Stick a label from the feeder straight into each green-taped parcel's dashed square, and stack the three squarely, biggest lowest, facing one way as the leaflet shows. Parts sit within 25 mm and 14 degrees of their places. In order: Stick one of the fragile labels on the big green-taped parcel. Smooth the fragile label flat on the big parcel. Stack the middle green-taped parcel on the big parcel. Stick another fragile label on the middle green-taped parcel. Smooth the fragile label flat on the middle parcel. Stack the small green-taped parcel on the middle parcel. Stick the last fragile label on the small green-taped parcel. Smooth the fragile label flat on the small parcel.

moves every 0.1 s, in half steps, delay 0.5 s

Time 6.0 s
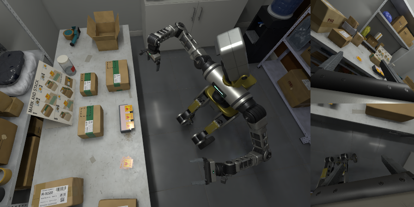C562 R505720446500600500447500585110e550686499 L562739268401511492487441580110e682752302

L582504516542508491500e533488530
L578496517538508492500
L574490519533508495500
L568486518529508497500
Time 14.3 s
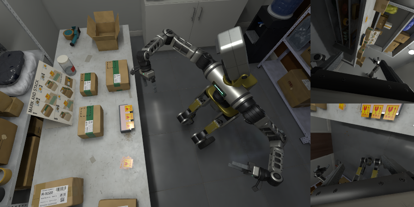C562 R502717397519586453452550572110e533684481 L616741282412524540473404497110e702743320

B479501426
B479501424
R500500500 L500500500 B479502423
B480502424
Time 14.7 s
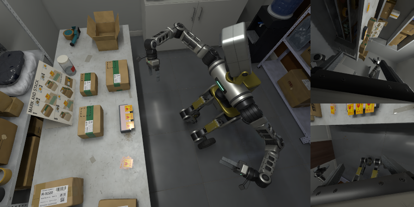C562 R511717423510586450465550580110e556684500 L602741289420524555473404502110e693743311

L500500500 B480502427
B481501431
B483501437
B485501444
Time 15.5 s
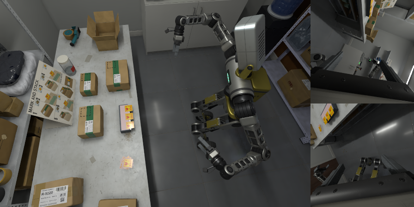C562 R552717477487586451503550587110e626684527 L575741317452524585476404513110e667743297

R498500498 L500502498
B505500497
L500500498 B515500494
B526500489
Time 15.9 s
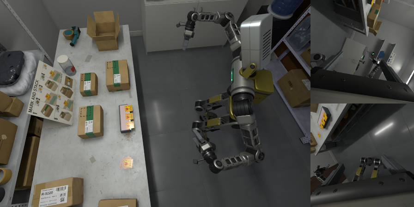C562 R566717488481586453514550586110e646684528 L570741327463524590478404516110e659743295

B536499485
B544499481
B551499478
R500500502 L498500502 B557499475
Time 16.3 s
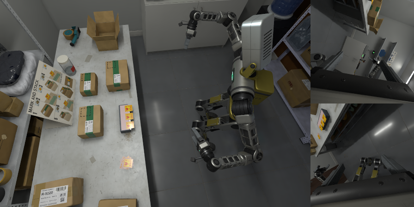C562 R566716490480586453516550585110e646684529 L567741328465523591478404517110e654743296

B562498473
B565498472
B566498472
B565499472
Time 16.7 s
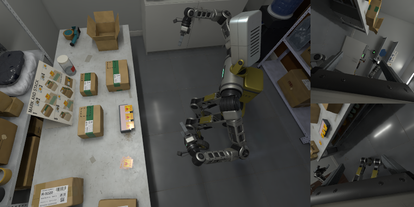C562 R553717501478586454521550584110e635684535 L545741339470524592479404518110e631743302

B562499473
B558499475
L502500500 B553498477
B546499480
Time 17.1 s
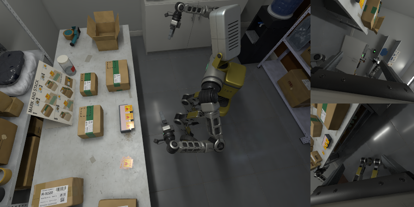C562 R535717519474586457528550582110e620684546 L513741359478524595481404520110e595743313

B538499484
R500500498 B529500488
B519500492
hold
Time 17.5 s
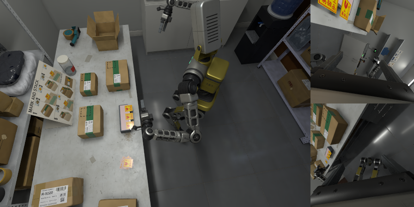C562 R520717536471586459534550580110e607684556 L485741379486524596482404521110e563743327

R502498498500500500500 B503500504
B506500516
B512500529
R496502499 L498502498 B518501542
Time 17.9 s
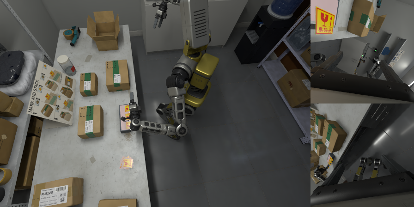C562 R512717546469586460537550578110e600684562 L471741390490524597483404522110e548743335

B522501552
R496500497 B526501561
R498500500 L500500500 B528502568
B530502572
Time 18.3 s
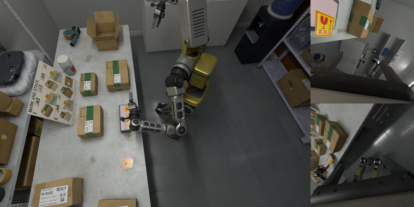C562 R505717544471586458534550580110e591684565 L471741386485524596482404521110e550743335

B530502573
B530502573
B528502570
B526502564
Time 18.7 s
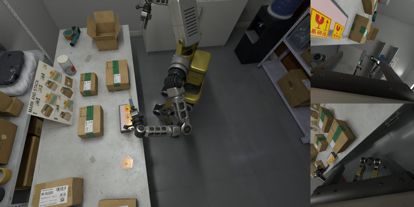C562 R476717534479586454519550585110e557684570 L472741372468524592479404517110e559743336

B523501556
B519501546
B514501535
B509500522
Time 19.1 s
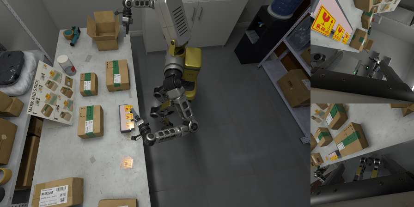C562 R444717514490586450499550587110e516684568 L477741356448524582475404512110e570743341

R502500502 L500500502 B503500509
R501500504
hold
hold
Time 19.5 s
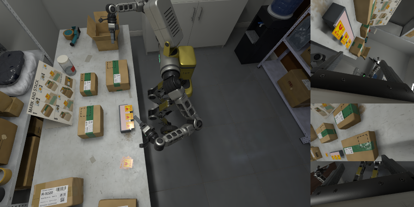C562 R427717497498586450487550586110e489684561 L482741345436524574474404508110e576743344

R500500500 L498500500
hold
hold
hold
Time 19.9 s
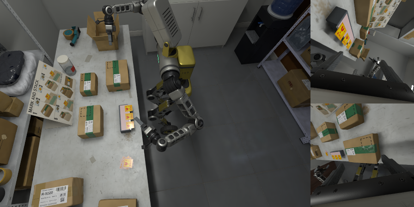C562 R425717496498586449485550585110e487684560 L483741345435524573474404508110e577743345

R495512495500500500489 L499510496500500500488
R488526490500498500460 L499522494500500500460
R477546482500498500470 L496538487
R469562477500498500468 L495550483500498500471
R466570474500498500500 L495556481
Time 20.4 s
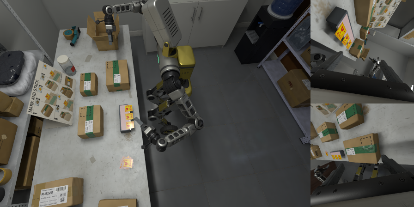C562 R425717496498586449485550585110e487684560 L483741345435524573474404508110e577743345

R468566474500498500488 L497554483500500498487
R475550482500498500500 L496542487
R484532487e486500487 L497528491
R493514495e495498495 L499512496
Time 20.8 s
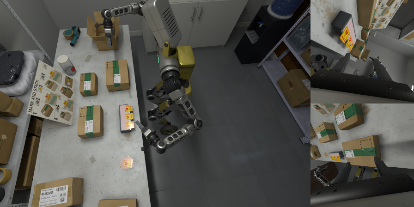C562 R421726492499586449484550585040e482686558 L482749342435523572474404508041e575745345

L500504498
hold
R500500500
L500502502
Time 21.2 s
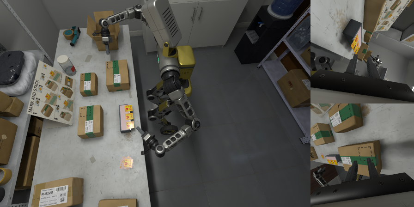C562 R415738488501586449483550585028e477689553 L481758339435524572473404507028e573747345

L493512507
L486526514500500500497
L476544524500498500497
L470554533
L468544535
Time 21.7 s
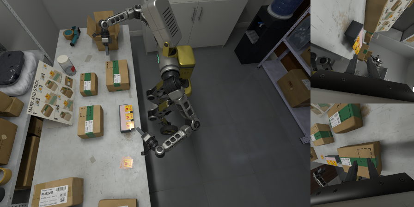C562 R415738488500586449483550585028e476689553 L481759339435524572473404508028e572747345

L470526533
L473510530
L478504525
L487502514
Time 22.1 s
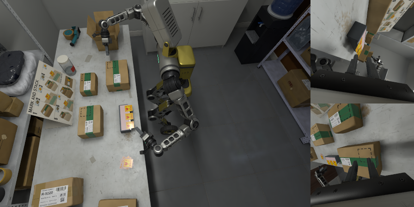C562 R415738488500586449483550585028e476689553 L477766343435524572473404507025e570751348

hold
hold
L500498500500500500474
hold
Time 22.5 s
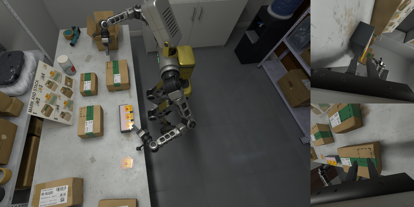C562 R415738488500586449483550585028e476689553 L471771350435524572473404507025e567753349

hold
hold
hold
hold
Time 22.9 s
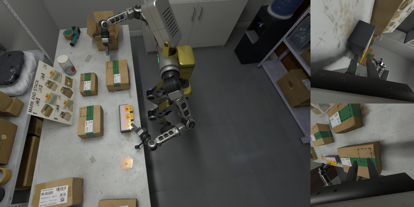C562 R415738488500586449483550585028e476689553 L470772351435524572473404507025e567754349

L502500500
L502486500e506492491
L504472501
L504464499
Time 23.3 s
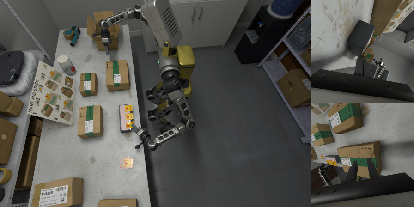C562 R415738488500586449483550585028e476689553 L470771351435524572473404507000e567754349

R500500500 L502466498
L502480500
hold
hold
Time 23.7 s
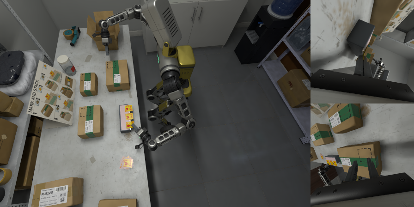C562 R415738488500586449483550585028e476689553 L470769351435524572473404507001e568752348

hold
R500506490500500500493 L489496514499504504500
R500512478500500500480 L479490531497506508500
R500522462 L465484551494510511500
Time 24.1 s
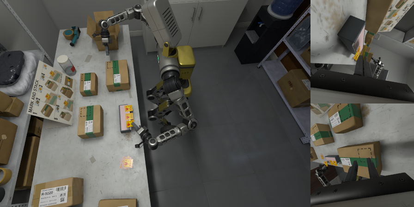C562 R415738488500586449483550585028e476689553 L471764351435524572473404508001e569751347

R500526451500500500494 L455480572492514513500
R501522458 L448476582491516517500
R500516474 L447474584491518517500
R500508488 L447474586489518516500
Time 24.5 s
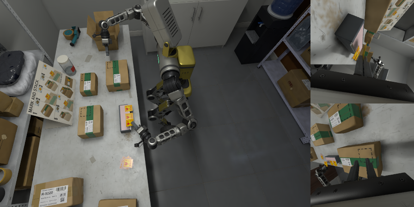C562 R415739485500586449483550585006e475689552 L468763355436523573476403509001e568752347

L447476586489516514500
L449476587492512513500
L450476589494510509500
L454478592495508503500
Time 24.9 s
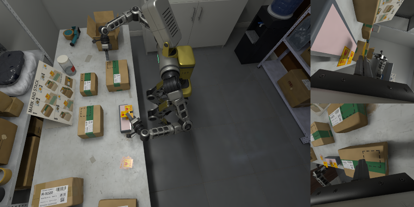C562 R415744477500586449483550585000e472691549 L457758372443521579489402517001e558756346

L456478592496504497500
L460480595497502493500
L462482595500498488500
L466482596501494484500
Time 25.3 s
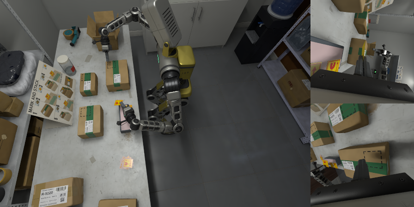C562 R415744476500586449483550585000e471691549 L446752392449521584501403524001e543759345

L470482596501492480500
L471484597504488474500e429516561
L473486597505484470500e432518578
Re500492500 L478488596505484468500e437512585
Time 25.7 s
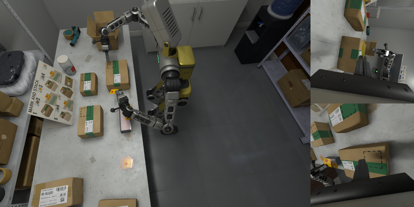C562 R415744476500586449483550585000e471691549 L436748413452525584497404526001e527761347

L478488594505484468500
L478488592505482468500
L480490592505484468500
L482494594505486470500
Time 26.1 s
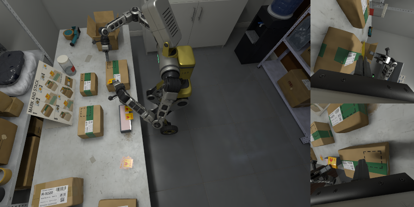C562 R415744476500586449483550585000e471691549 L430744434450532581477405523001e512764360

L482502592504488476500
L486514585502492486500
L487526575501496492500
L490526557
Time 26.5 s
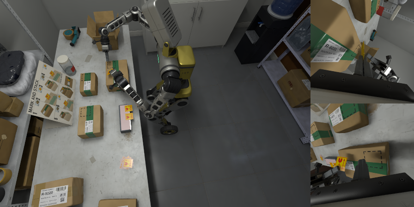C562 R415744476500586449483550585000e471690548 L425742455449541576453413515001e499764380

L494518537
L497510516
hold
L500502500
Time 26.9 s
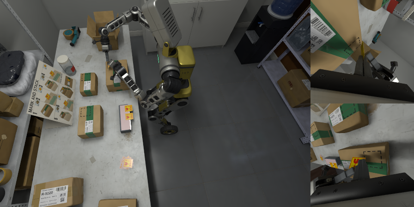C562 R415744476500586449483550585000e471690548 L422745474450546573441420510001e495761396

hold
R500502500 L500502500
R500512500 L500508500
R500526500 L500516500
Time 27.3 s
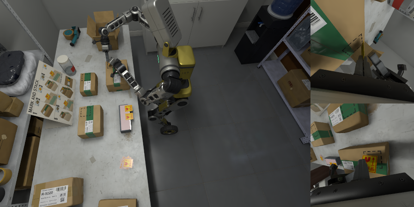C562 R415744476500586449483550585000e471690548 L421747479450546573441420510001e495761400

R498544500 L500524500500498500500
R498556500 L500528500
R500550500 L500518500
R500532500
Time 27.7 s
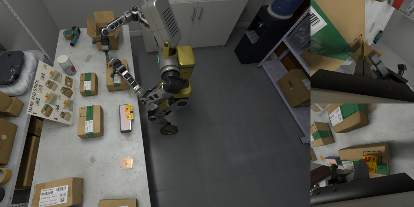C562 R415745476500586449483550585000e471690548 L421748479450546573441420510001e495761399

R500516502
L500498500
hold
hold
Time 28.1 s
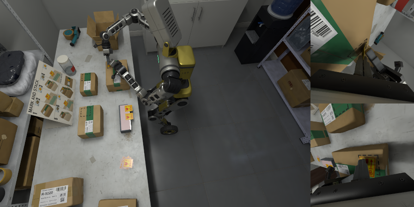C562 R415756476500586449483550585000e470695548 L421753479449546573441420509001e498763399

L500498500500500500512
hold
hold
hold
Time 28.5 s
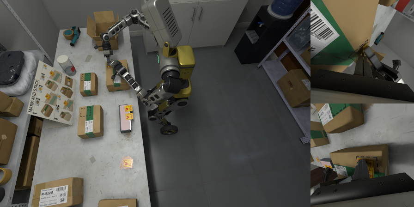C562 R415757476500586449483550585000e470696548 L421753479449546573441420509001e498763399

hold
hold
L505500497
L517498493
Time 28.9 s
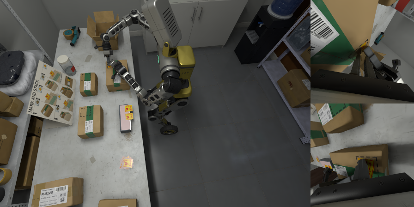C562 R415757476500586449483550585000e470696548 L421753479449546573441420509012e498763399

L531496485
L540490476e520514475
R500502500 L543480463
R500492500 L542466446
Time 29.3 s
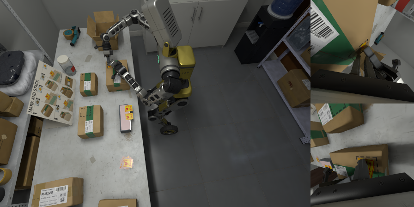C562 R415757476500586449483550585000e470696548 L422752479449546573441420509012e498763399

R516484503 L536460433
R541484507e524484524 L527462425
R543500507 L518472442
R524518504 L507488473
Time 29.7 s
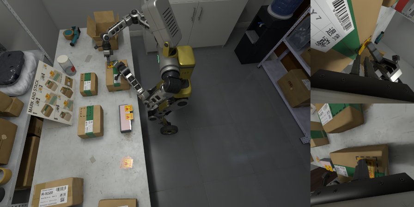C562 R415757476500586449483550585000e470696548 L430750473449546573441420509012e502766394

R506524501 L499498494
hold
R500502500 L499498496
R500492500 L500498490
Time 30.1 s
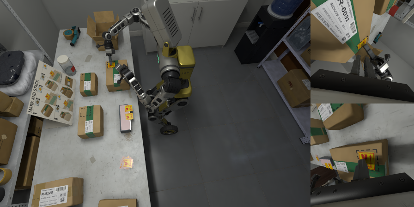C562 R421755477500586449483550585000e474693552 L436742459449546573441420509012e504767386

R500480500 L503496484
R500472500 L503494482
R500478500 L502496488
R500490500 L501498496
